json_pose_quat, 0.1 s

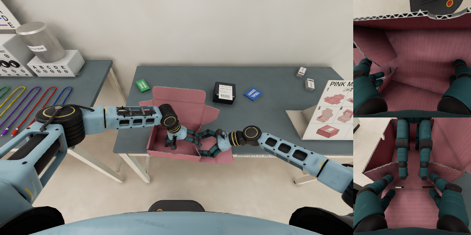R 403 -125 839, 10 81 -57, 99 -12 1, 71, tips 18 -45 131, 19 43 135, -19 46 131, -19 -45 131. L 416 -34 830, -5 -31 -95, 11 94 -32, 112, tips 18 85 120, 19 -82 121, -19 -83 121, -19 86 119. Base. Head 0 55. Camera 121 -3 1463, 57 0 -82, 0 -100 0
{"right": {"position": [0.403, -0.125, 0.839], "rotation": [0.304, -0.662, -0.589, -0.348], "gripper": 0.071, "thumb": [0.018, -0.045, 0.131], "index": [0.019, 0.043, 0.135], "middle": [-0.019, 0.046, 0.131], "ring": [-0.019, -0.045, 0.131]}, "left": {"position": [0.416, -0.034, 0.830], "rotation": [0.017, -0.060, -0.985, 0.161], "gripper": 0.112, "thumb": [0.018, 0.085, 0.120], "index": [0.019, -0.082, 0.121], "middle": [-0.019, -0.083, 0.121], "ring": [-0.019, 0.086, 0.119]}, "base": [0.000, 0.000, 0.000], "head": [0.001, 0.960]}

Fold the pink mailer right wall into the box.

{"right": {"position": [0.393, -0.175, 0.842], "rotation": [0.287, -0.673, -0.589, -0.344], "gripper": 0.074, "thumb": [0.019, -0.046, 0.131], "index": [0.019, 0.044, 0.135]}, "left": {"position": [0.412, -0.039, 0.806], "rotation": [0.025, -0.057, -0.991, 0.120], "thumb": [0.019, 0.083, 0.120], "index": [0.019, -0.083, 0.120], "middle": [-0.019, -0.084, 0.121], "ring": [-0.019, 0.088, 0.117]}, "head": [0.003, 0.959]}
